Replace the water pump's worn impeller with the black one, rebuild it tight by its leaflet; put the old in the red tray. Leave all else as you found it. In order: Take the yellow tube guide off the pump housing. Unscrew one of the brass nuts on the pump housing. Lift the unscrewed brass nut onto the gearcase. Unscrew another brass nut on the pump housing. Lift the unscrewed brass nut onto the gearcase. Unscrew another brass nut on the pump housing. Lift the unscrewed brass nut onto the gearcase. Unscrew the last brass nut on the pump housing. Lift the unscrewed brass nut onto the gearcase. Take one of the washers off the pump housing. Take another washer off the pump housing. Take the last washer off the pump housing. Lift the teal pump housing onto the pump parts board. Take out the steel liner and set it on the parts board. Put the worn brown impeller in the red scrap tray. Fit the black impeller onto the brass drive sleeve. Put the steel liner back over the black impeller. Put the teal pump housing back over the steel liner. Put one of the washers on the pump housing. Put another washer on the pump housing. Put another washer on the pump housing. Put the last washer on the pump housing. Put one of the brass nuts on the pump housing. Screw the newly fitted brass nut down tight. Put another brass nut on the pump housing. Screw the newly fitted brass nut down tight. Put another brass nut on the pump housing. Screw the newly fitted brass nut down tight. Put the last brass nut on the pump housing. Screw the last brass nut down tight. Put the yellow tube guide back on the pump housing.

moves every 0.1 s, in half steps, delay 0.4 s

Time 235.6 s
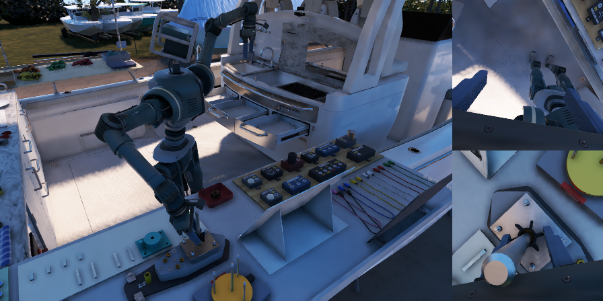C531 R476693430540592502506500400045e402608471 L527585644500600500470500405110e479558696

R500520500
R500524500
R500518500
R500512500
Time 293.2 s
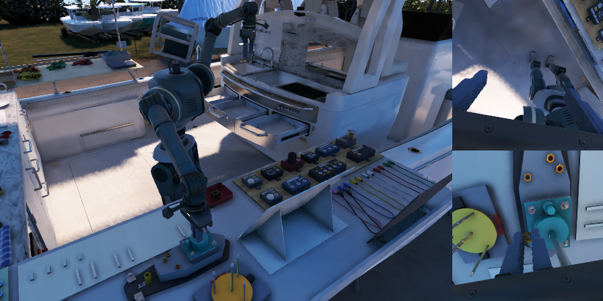C531 R481679421499600500438499579012e445588476 L527585644500600500470500405110e479558696

R496528501
R499508499499502499500
R500500500
hold
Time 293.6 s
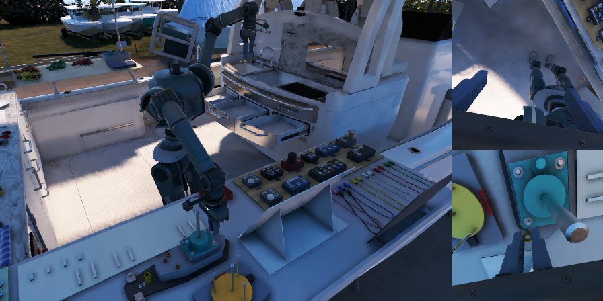C531 R488688429499600501442499581012e450590477 L527585644500600500470500405110e479558696

R500502500
R500512500
R500524500
R500526500
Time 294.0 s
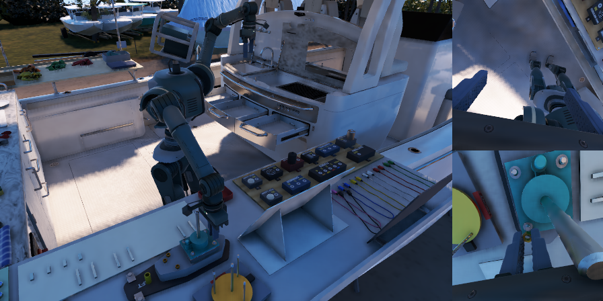C531 R488690429499600500443500582012e450591476 L527585644500600500470500405110e479558696

R500518500
R500512500
R500510500
R500508500
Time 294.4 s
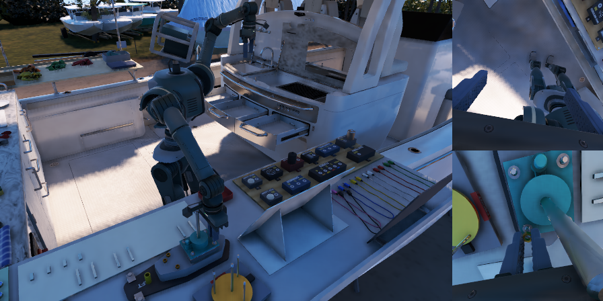C531 R488693429499600500443499582012e451593476 L527585644500600500470500405110e479558696

R500506500
hold
hold
hold
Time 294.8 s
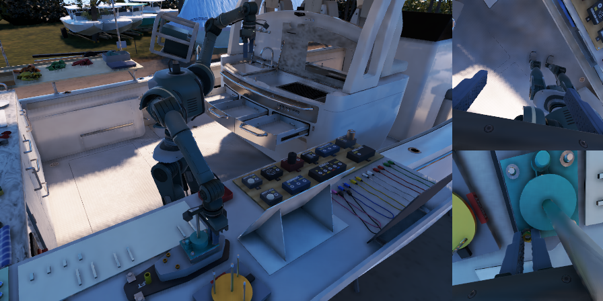C531 R488696429499600500443500582012e452595475 L527585644500600500470500405110e479558696

R501504501500546500500
R501504501501592501500e517500507
R500504500501608501500e507502502
R500504500500596500510
R500504500500518500506e493504495
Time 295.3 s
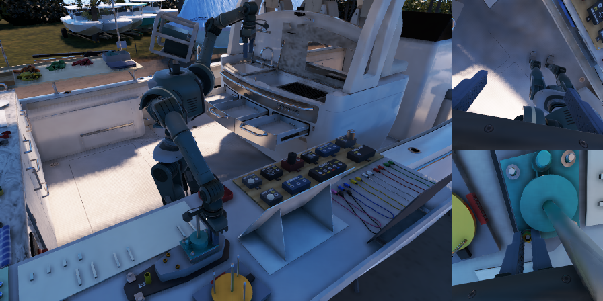C531 R488696429499600500455500589012e453594476 L527585644500600500470500405110e479558696

R500502500500434500500
R500498500500398500500
R501498501500400500500
R501500499500438500500
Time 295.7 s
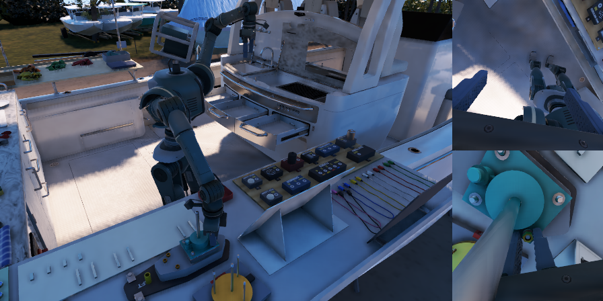C531 R488697429499600500506500600020e454595476 L527585644500600500470500405110e479558696

R500500500500486500491
R500500500500544500500
R500500500500588500500
R500500500500606500500
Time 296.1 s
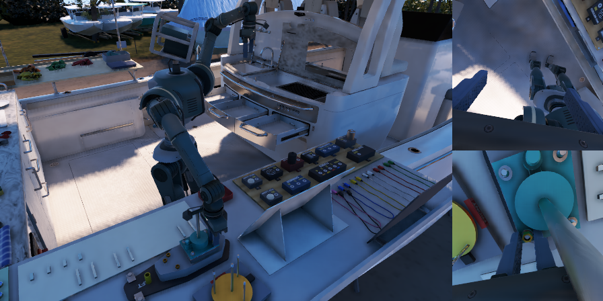C531 R488697429499600500444499583018e449596474 L527585644500600500470500405110e479558696

R501500501500602500494
R500500500500562500500
R500500500500514500510
R500500500500456500504
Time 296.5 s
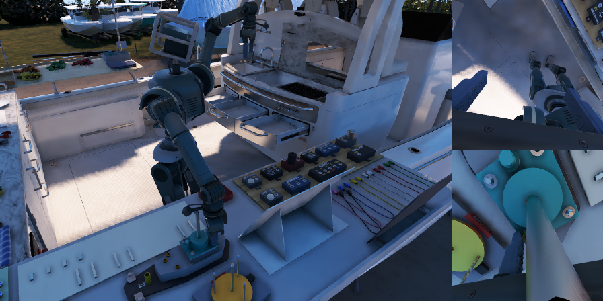C531 R488697429499600500495500600014e453595475 L527585644500600500470500405110e479558696

R500500500500412500500
R499500499500394500500
R500500500500398500500
R500500500500438500500
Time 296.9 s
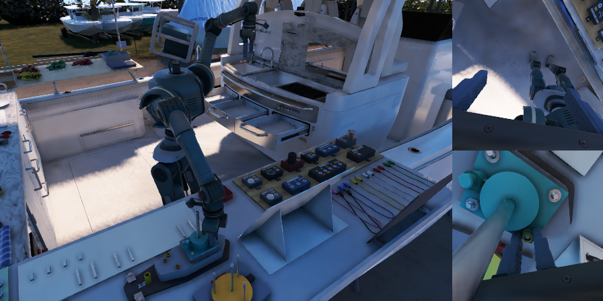C531 R488697429499600500508500600018e454594476 L527585644500600500470500405110e479558696

R500500500500486500491
R500500500500544500500
R500500500500588500500
R500500500500606500500
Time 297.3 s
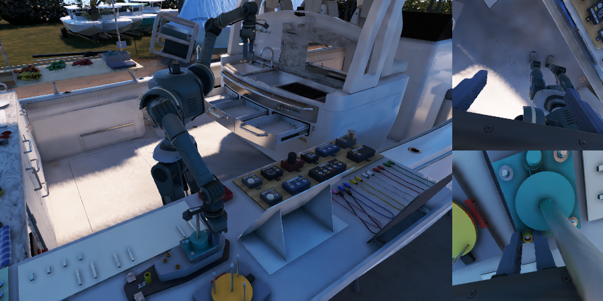C531 R488697429499600500444499583018e449596474 L527585644500600500470500405110e479558696

R500500500500602500494
R500500500500564500500
R500500500500514500510
R500500500500456500504
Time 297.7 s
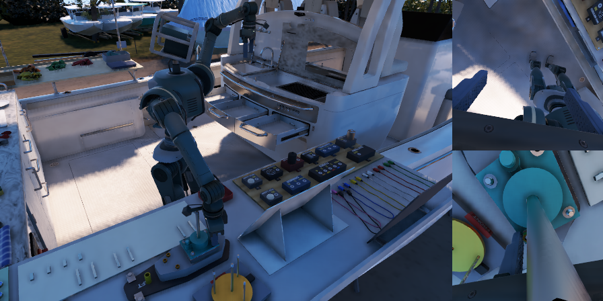C531 R488697429499600500495500600014e453595476 L527585644500600500470500405110e479558696

R500500500500412500500
R500500500500394500500
R500500500500398500500
R500498500500436500500
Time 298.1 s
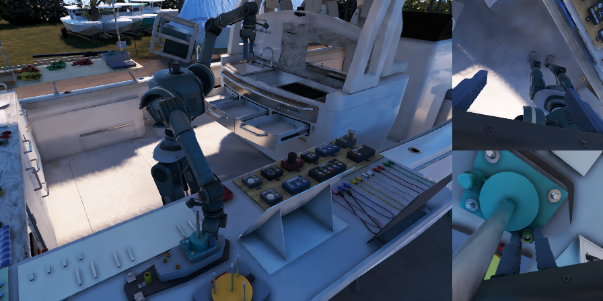C531 R488697429499600500508500600023e454594476 L527585644500600500470500405110e479558696

R500498500500486500491
R500500500500544500500
R500502500500588500500e515494508
R500502500500606500500
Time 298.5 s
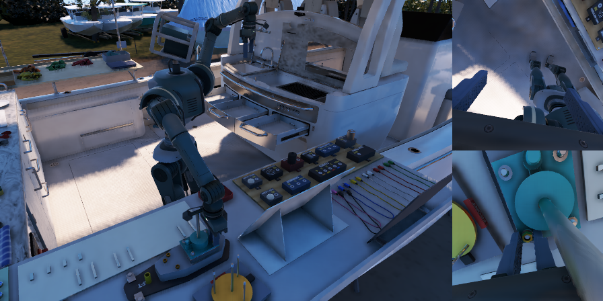C531 R488697429499600501444499583018e449596474 L527585644500600500470500405110e479558696

R500502500501602501496
R500502500501564501500
R500502500500514500510
R500502500500456500506
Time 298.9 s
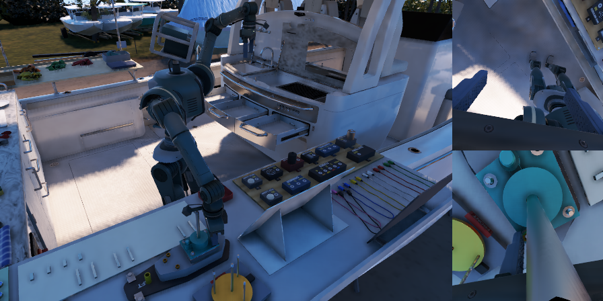C531 R488697429500600500495500600012e452595475 L527585644500600500470500405110e479558696

R500500500500412500500
R500498500500394500500
R500500500500398500500
R499500499499436499500
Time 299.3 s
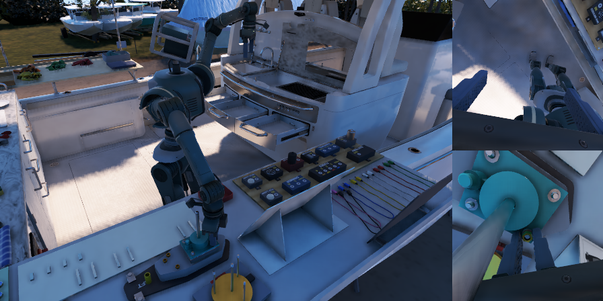C531 R488697429499600500508500600018e454595476 L527585644500600500470500405110e479558696

R500500500499486499491
R500500500500544500500
R501500501501588501500
R501500501501606501500
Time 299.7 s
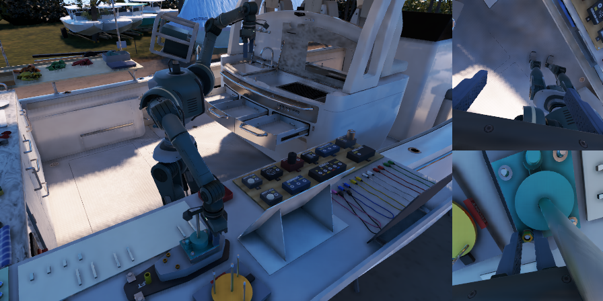C531 R488697429499600500444499583018e449596474 L527585644500600500470500405110e479558696

R501500501500602500496
R501500501500564500504
R500500500500514500510
R500500500500456500506
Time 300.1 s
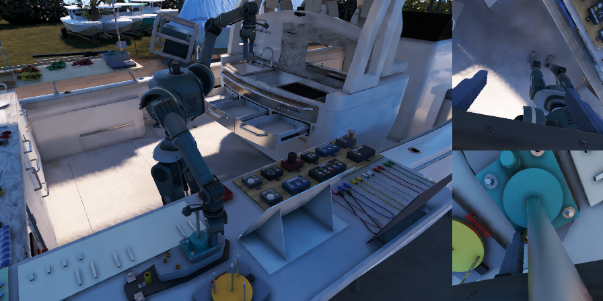C531 R488697429499600501495499600013e453595476 L527585644500600500470500405110e479558696

R500500500500412500500
R499500499500394500500
R499500499500398500500
R500500500499438499500
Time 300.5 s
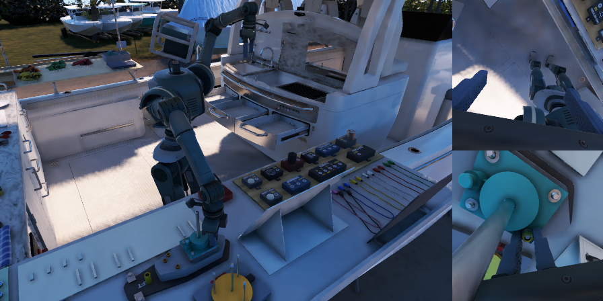C531 R488697429499600500508500600018e454595476 L527585644500600500470500405110e479558696

R500498500500486500491
R500500500500544500500
R500500500500588500500e517494507
R500500500500606500500
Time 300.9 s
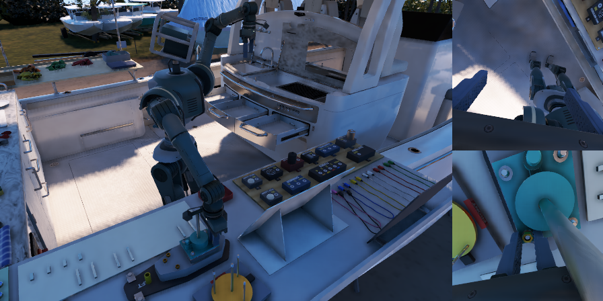C531 R488697429499600500444500583018e449596474 L527585644500600500470500405110e479558696

R501500501500602500496
R501500501501564501500
R500500500501514501510
R500500500500456500506
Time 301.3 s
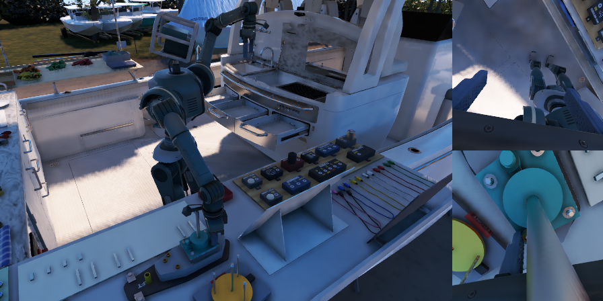C531 R488697429500600500495500600013e452595475 L527585644500600500470500405110e479558696

R500500500500412500500
R500500500500394500500
R499500499499398499500
R500500500501436499500
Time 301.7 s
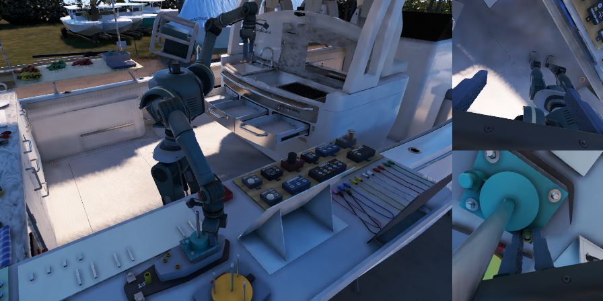C531 R488697429499600500508500600019e454595476 L527585644500600500470500405110e479558696

R500500500500486500491
R500500500500544500500
R500500500500588500500
R501500501500606500500
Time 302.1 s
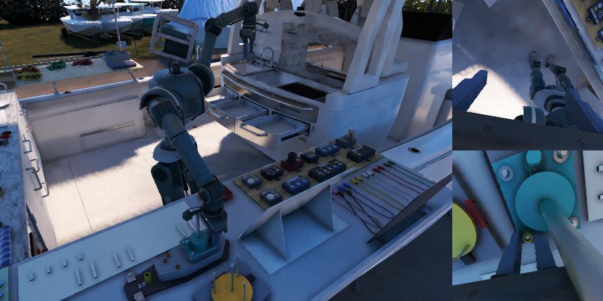C531 R488697429499600501444499583018e449596473 L527585644500600500470500405110e479558696

R500500500500602500496
R500500500501564501504
hold
R500500500500502500500
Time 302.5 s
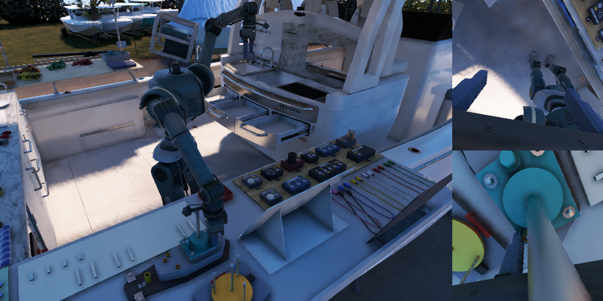C531 R488697429500600500494500600013e453595475 L527585644500600500470500405110e479558696

hold
R500500500500500500500
hold
R500500500500492500510
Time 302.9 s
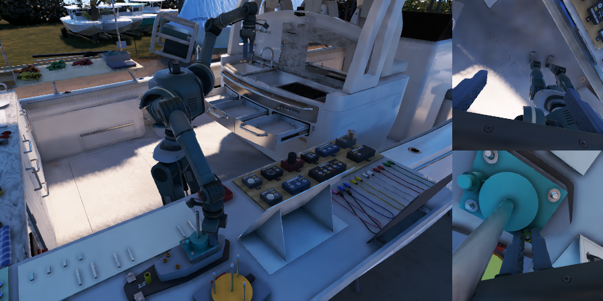C531 R488697429499600500523500597012e455594477 L527585644500600500470500405110e479558696

R500500500500454500506
R500500500500412500500
R500500500500394500500
R499500501500400500500
R499500501499438499500
R500500500500486500491e488504495
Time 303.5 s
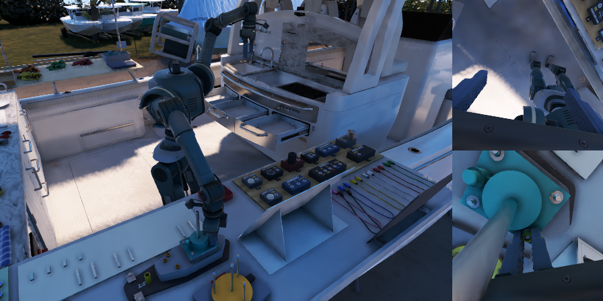C531 R488697429499600500498500600012e453595475 L527585644500600500470500405110e479558696

R500500500500544500500
R499500501500588500500
R499500501500606500500
R499500501501604501495
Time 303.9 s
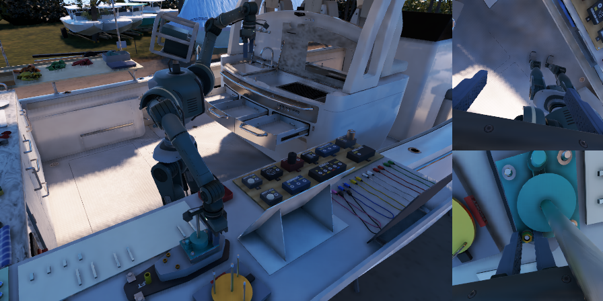C531 R488697429499600500444500583015e449596473 L527585644500600500470500405110e479558696

R500500500503564500500
R500500500500514500510
R500500500500456500506
R500500500500412500500
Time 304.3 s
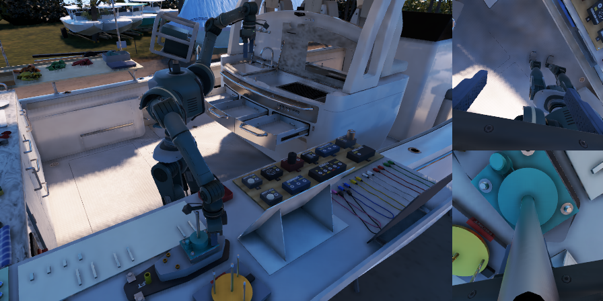C531 R488697429499600500504500600013e453594476 L527585644500600500470500405110e479558696

R500500500500394500500
R500500500500398500500
R500500500500438500500
R500500500500486500491
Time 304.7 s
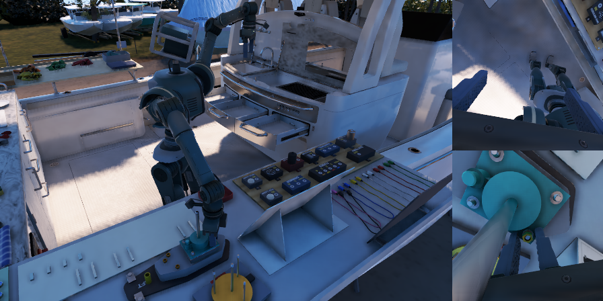C531 R488697429499600500499500600019e452595475 L527585644500600500470500405110e479558696

R500500500500542500500
R500500503500588500500
R501500501500608500500
R501500501500602500495
